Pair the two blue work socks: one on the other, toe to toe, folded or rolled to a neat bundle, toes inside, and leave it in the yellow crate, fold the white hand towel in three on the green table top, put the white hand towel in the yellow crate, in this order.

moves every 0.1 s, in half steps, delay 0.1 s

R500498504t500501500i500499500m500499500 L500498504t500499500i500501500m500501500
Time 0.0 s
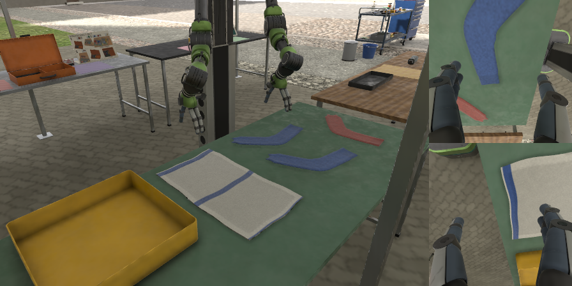C528 R470641549500600500561500421126t500425646i512574647m488574647e483568621 L574641605500600500439500579126t500575645i512426647m488426647e577558673

R510496511483506502500t500509500i500491500m500491500 L506496503492496497500t500491500i500509500m500509500
R526494525457514504500t500512500i500488500m500488500 L516494505481490494500t500488500i500512500m500512500
R541492540434522507500t500511499i500489499m500489499 L526492507470486491500t500489500i500511500m500511500
R563484557425534507500t500510499i500490499m500490499 L541486510470476491500t500489500i500511500m500511500
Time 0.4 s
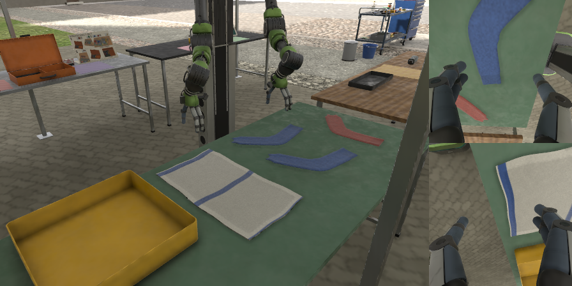C528 R473641551497598481556486418108t500437646i512562647m488562647e484574634 L576641605503600492436508576109t500564646i512438647m488438647e577563681

R589476571426552505500t500511500i500489500m500489500 L558480508479466495500t500489500i500511500m500511500
R609474581431568497500t500512500i500488500m500488500 L579476504490456503500t500489500i500511500m500511500
R617474583437580487500t500512500i500488500m500488500 L591474498500450509500t500489500i500511500m500511500
R617476583443588477500t500512500i500488500m500488500 L599472496507444510500t500489500i500511500m500511500
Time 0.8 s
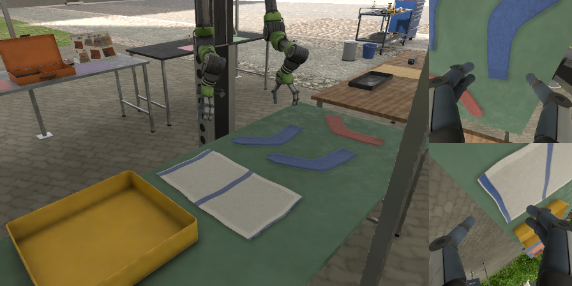C528 R490637563482583446527452417080t500450645i512548647m488548647e484578662 L588637606506599485420514558082t500550646i512451647m488451647e581567687

R616476582448592473500t500512500i500488500m500488500 L601470495514442506500t500489500i500511500m500511500
R615476583453594466500t500512500i500488500m500488500 L601470500516442505500t500489500i500511500m500511500
R613476584456594458500t500512500i500488500m500488500 L599470501514442506500t500489500i500512500m500512500
R612476582462594448500t500512500i500488500m500488500 L600470502511442508500t500488500i500512500m500512500
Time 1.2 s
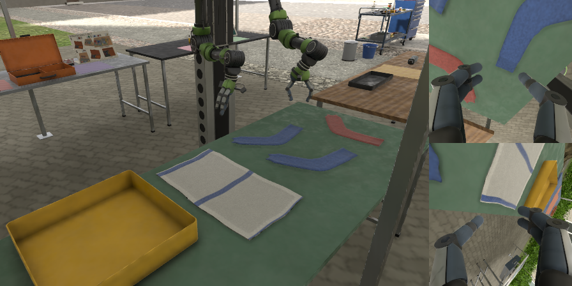C528 R509632576463570438474429435052t500465646i512534647m488534647e479578672 L605632605505600495404507529056t500537646i512464647m488464647e589563683

R611476580472594440500t500504499i500497499m500497499 L600470502505442506500t500498499i500501499m500501499
R609474576483594432500t500512497i500491498m500491498 L602470501501444506500t500491498i500507499m500507499
R610472574494592427500t500503500i500498500m500498500 L599472501498444505500t500495500i500505500m500505500
R610472574505590423500t500510498i500492499m500492499 L597470500498446505500t500493499i500505499m500505499
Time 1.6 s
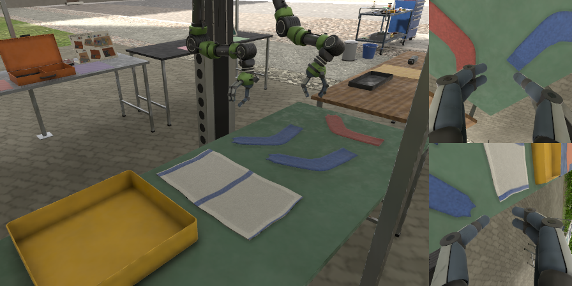C528 R527628589458576451423441474032t500476644i512525646m488525646e475577673 L622628605502600499400502496038t500528645i512472646m488472646e598560682

R610472574518588421500t500498501i500502501m500502501 L589472502499448507500t500485496i500512497m500512497
R604472570529584422500t500497501i500501501m500501501 L580476502501454506500t500497500i500503500m500503500
R598474564539576423500 L566480502500460504500t500493498i500506499m500506499
R584476554539564432500 L555482501500468504500t500508503i500495502m500495502
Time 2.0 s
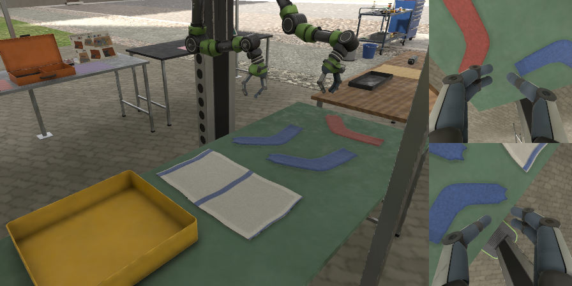C528 R546624602480596479402483514034t500474645i512526647m488526647e474577672 L636624604498600499405498468024t500520644i512479645m488479645e605556681

R565482543537548445500 L541486501497476504500t500507502i500496501m500496501
R542486530526532464500 L526490502499484503500
R520494517515516481500 L513494503
R506498508
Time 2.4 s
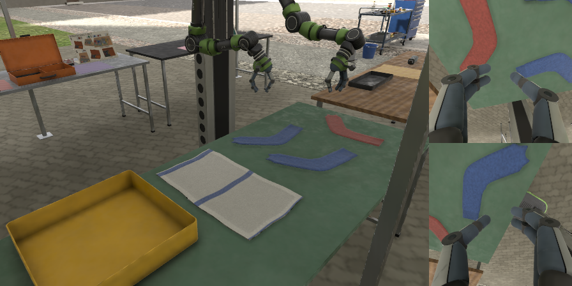C528 R555622608502600498406503535035t500474645i512526647m488526647e474577673 L642622604497600499410496457034t500526646i512475646m488475646e608555682

hold
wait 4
R497498504 L497498504
hold
hold
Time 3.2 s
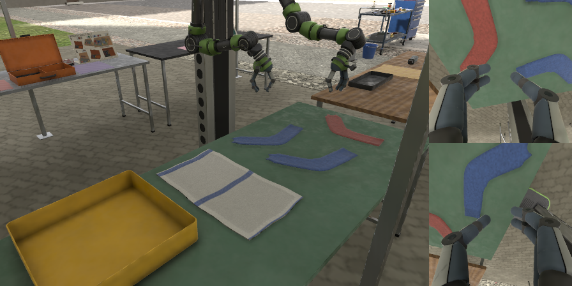C528 R555622608503600499406503535035t500474645i512526647m488526647e473577673 L642622604497600499410496457034t500526646i512475646m488475646e608555682

hold
hold
B502498501
B508491503
B517482505
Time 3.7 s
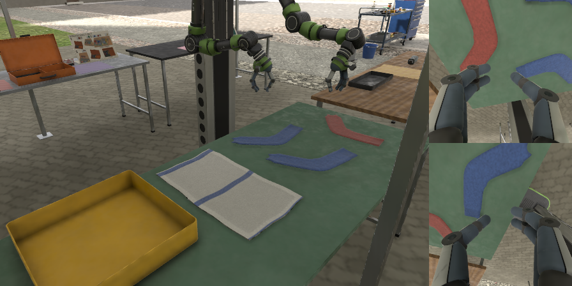C528 R555621608503600498406503535035t500474645i512526647m488526647e473577671 L642622604497600498410496457034t500526646i512475646m488475646e608555680

B525473508
B532466510
B538459512
L497500495 B542455513
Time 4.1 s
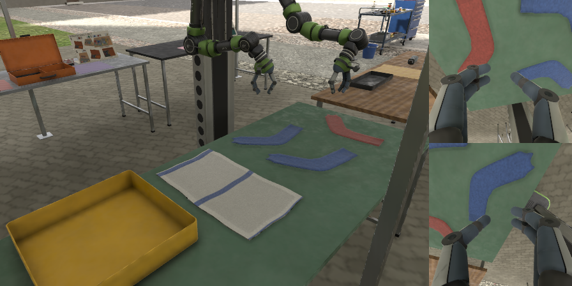C528 R555621593503600498405503532035t500474645i512526647m488526647e472577652 L642622591497600498411496454034t500526646i512475646m488475646e606555664

B545453514
B545452515
B545453515
B542456514
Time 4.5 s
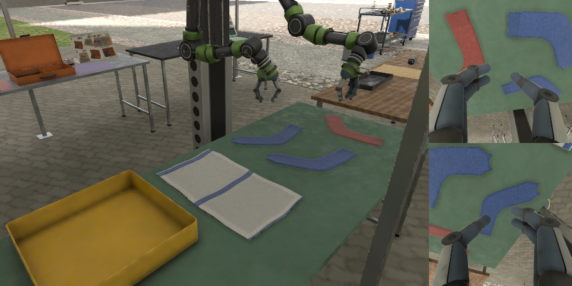C528 R556622566503600499404503528035t500474645i512526647m488526647e470577622 L643622568497600498413496451034t500526646i512475646m488475646e604555640

B538460512
B532465510
B526472508
B518481506
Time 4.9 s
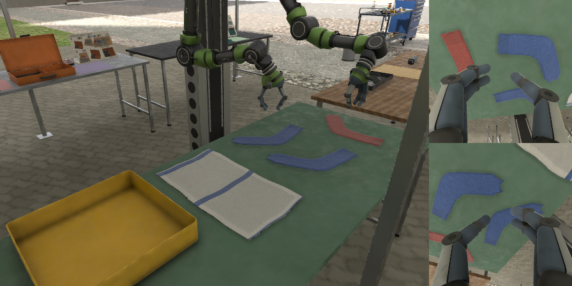C528 R558622545503600499403503525035t500474645i512526647m488526647e470577600 L645622550497600499415497448034t500526646i512475646m488475646e603555623

B509490503
hold
hold
hold
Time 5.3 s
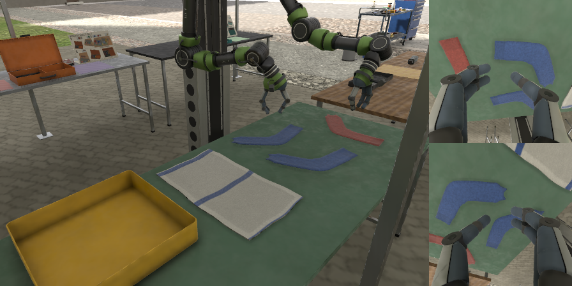C528 R558622541503600499403503524035t500474645i512526647m488526647e469577597 L645622546497600498415497447034t500526646i512475646m488475646e603556620

hold
hold
hold
hold
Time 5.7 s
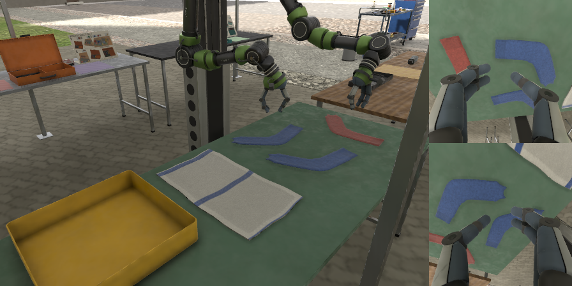C528 R559622541503600499403503524035t500474645i512526647m488526647e470577596 L645622547497600498415496447034t500526646i512475646m488475646e603555620

hold
L497496506
hold
hold
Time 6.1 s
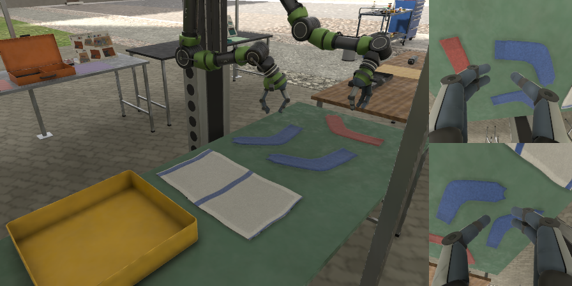C528 R558622541503600499403503524035t500474645i512526647m488526647e470577596 L645622547497600498415496447034t500526646i512475646m488475646e603555620

hold
hold
R498506501e502506499 L498506501e502504499
R498516501e502518499 L497516504e502516499
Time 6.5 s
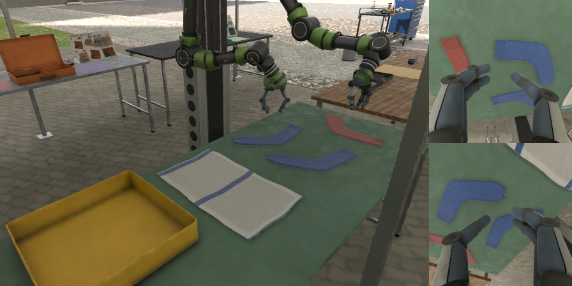C528 R559622541503600499403503524035t500474645i512526647m488526647e470577596 L645622547497600498415496447034t500526646i512475646m488475646e603555620

R497532504e502534499 L497530504e502532499
R497546504e502546499 L497544504e503542496
R499558503e502552499 L498558501e504546495
R498562501e502552499 L498564501e504548495
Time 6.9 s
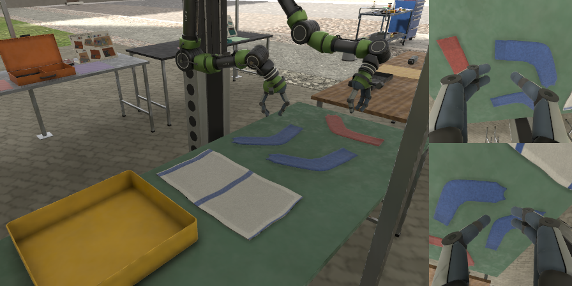C528 R558628541503600499403503524035t500474645i512526647m488526647e470584596 L645628547497600498415496447034t500526646i512475646m488475646e603562620

R500560500e502552499 L498560501e503548496
R498552501e502552499 L498550501e503548496
R498548501e502552499 L498546501e504548498
R498548501e502552499 L499548503e503548496
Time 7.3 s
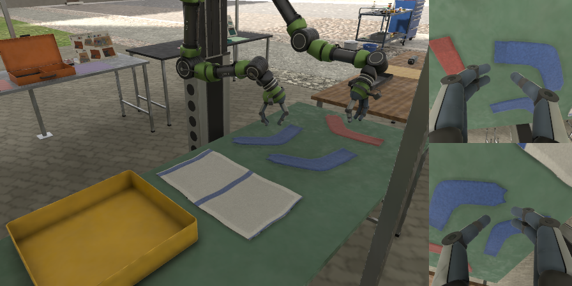C528 R558638541503600499403503524035t500474645i512526647m488526647e470593596 L645638547497600498415496447034t500526646i512475646m488475646e603570620

R498550501e504552498 L499550503e503548496
R499548503e504552498 L499548503e504548498
R499548503e504552498 L498548501e501548497
R499548503e504552498 L498548501e501550497
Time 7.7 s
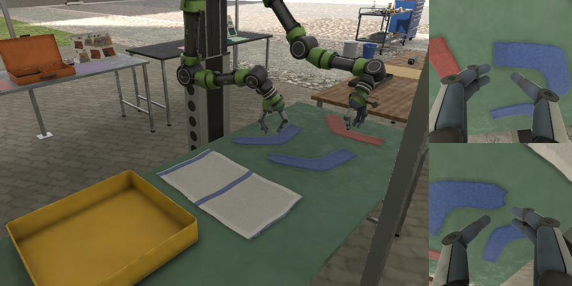C528 R558646541503600499403503524035t500474645i512526647m488526647e470601596 L645646547497600498415496447034t500526646i512475646m488475646e603579620

R498550501e504554498 L498550501e501550497
R498552501e504554498 L498550501e503550496
R498552501e504554498 L498552501e503550496
R498550501e504554498 L498550501e502550499
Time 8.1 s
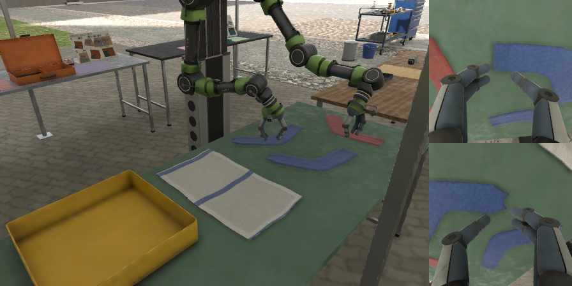C528 R558655541503600499403503524035t500474645i512526647m488526647e470610596 L645655547497600498415496447034t500526646i512475646m488475646e603588620

R498542501e504554498 L499542503e502552499
R498530501e504546498 L499528503e500544500
L499514503
hold
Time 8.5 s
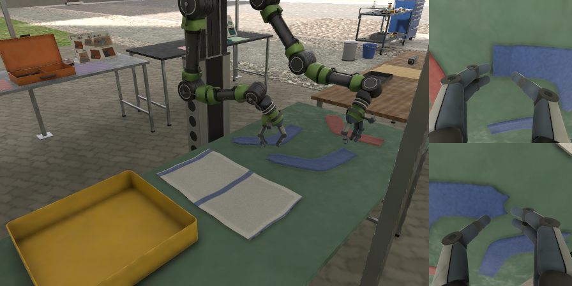C528 R558662541503600499403503524035t500474645i512526647m488526647e470618596 L645662547497600498415496447034t500526646i512475646m488475646e603596620

hold
R499504503 L498504501
R501524502 L498522501500494500500
R501544502 L500542500500490500500
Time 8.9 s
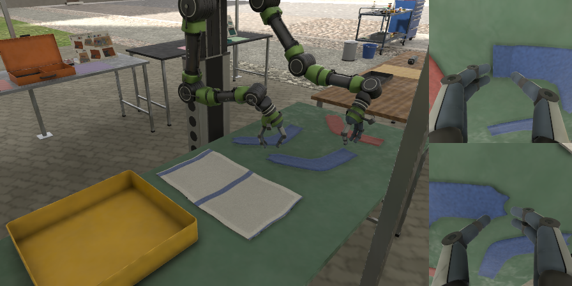C528 R558663541503600499403503524035t500474645i512526647m488526647e470618596 L645664547497600498416496446034t500526646i512475646m488475646e603596620

R501556502 L500554500500490500500
R501558502 L500554500499492498500
R500552500 L498550501
R500544500 L496544502t500498500i500502500m500502500
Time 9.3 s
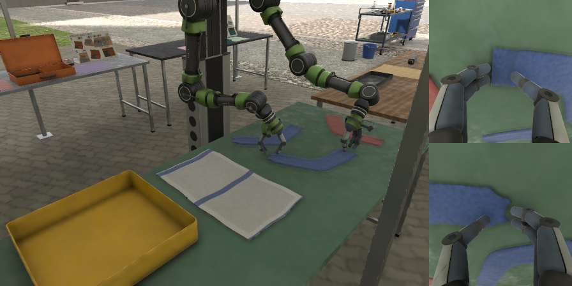C528 R559673541503600499403503524035t500474645i512526647m488526647e470618596 L645673546497600498419497442034t500526646i512475646m488475646e604595619

R502528499t500505499i500496499m500496499 L496530500500498500500t500495499i500503500m500503500
R504514500t500503500i500496500m500496500 L495514498t500497500
R506510499t500503500i500497500m500497500 L492508497t500496499i500503500m500503500
R508510498t500508498i500493499m500492499 L491508496t500488496i500509498m500510498
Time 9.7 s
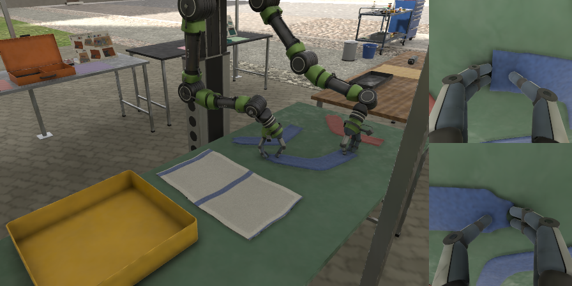C528 R559675541503600499403503524029t500477645i512523646m488524646e470618596 L645675546498600498419497441028t500522645i512478646m488477646e605593617

R508510498t500515494i500487496m500487496 L491508496t500480492i500516495m500516495
R509510500t500521491i500482494m500482494 L491508496t500480492i500516495m500517495
R507506501i500485496m500486496 L489504497t500486494i500513496m500513496
R507502501t500510497m500490498 L490500498t500491497i500509498m500509498
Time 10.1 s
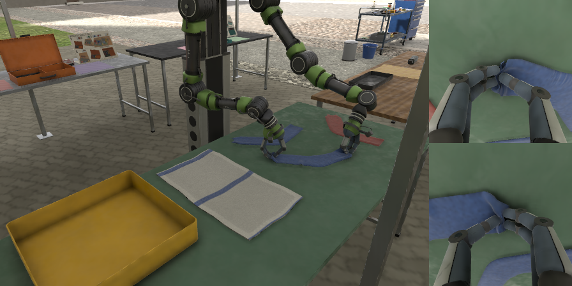C528 R561677541503600499403503524000t500494638i512509642m488509641e471619595 L644677545497600498419497441000t500505638i512491642m488491642e604594617

R506498499t500508498i500493499m500492499 L488500499m500509498
R506500499i500492498m500492498 L490500498t500491497i500509497m500510497
R508502498t500510496i500491497m500491497 L490502498t500490496
R508502498i500490497m500490497 L491502496i500510496m500511496
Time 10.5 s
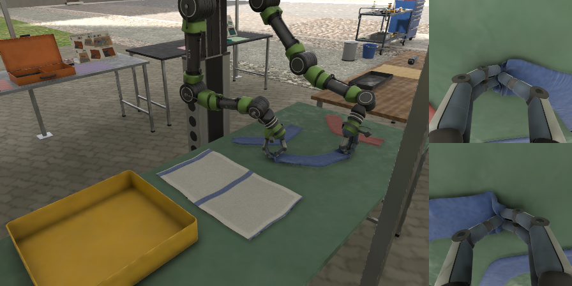C528 R562676540503600499403503524000t500494640i512508643m488508643e472619594 L643676544497600498419497441000t500504640i512492643m488491643e604594617

R508502498t500511495 L491502496
R506502499 L491502496t500490496i500511496
Rt500512495i500489496m500489496 Lm500512496
Lt500489495
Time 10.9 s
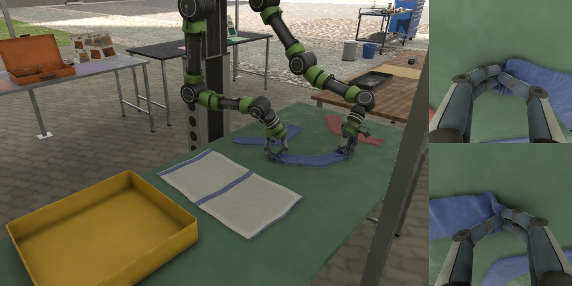C528 R563676540503600499403503524000t500494641i512508644m488508644e473619594 L642676544497600498419497441000t500504640i512492644m488491644e603594617

Rt500512494 Li500512495m500513495
Rt500513494i500488495m500488495 Lt500488494
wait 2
R500472500t500513493 L496470502
R501436502i500487495 L496434502
R499388503 L496388502
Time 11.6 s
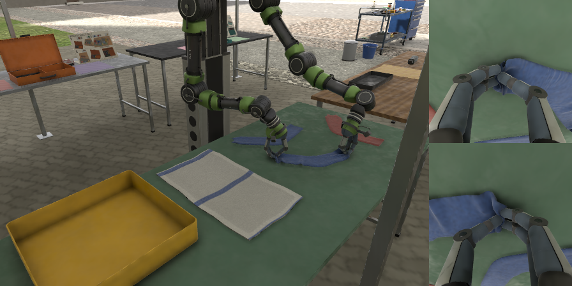C528 R564673540503600499403503524000t500495641i512508644m488508644e473619594 L642672543497600498419497441000t500504640i512492644m488492644e602596618

R494360505500498500500 L490360512i500512495m500513494
R478356514500492500500m500487494 L474356533500494500500
R461370525500486500500t500514493 L455370561500488500500t500488494
R441408539500480500500 L430410592500482500500
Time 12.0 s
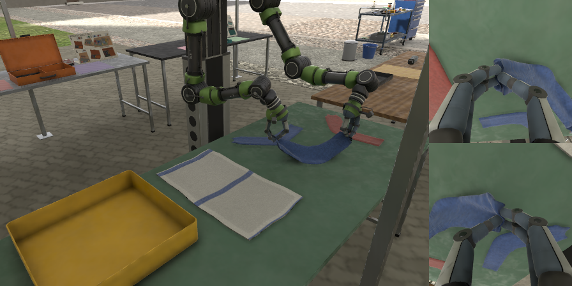C528 R561650542504600499402504521000t500495641i512508645m488507644e474619593 L638650547498600497421497439000t500504641i512493644m488492644e597602624

R428446548500476500500i500487494 L415444614501480502500
R419476553501472502500 L404474628501476502500i500512494
R417488554501472502500 L401488632501476502500
R423494551501472502500 L406496627503476501500
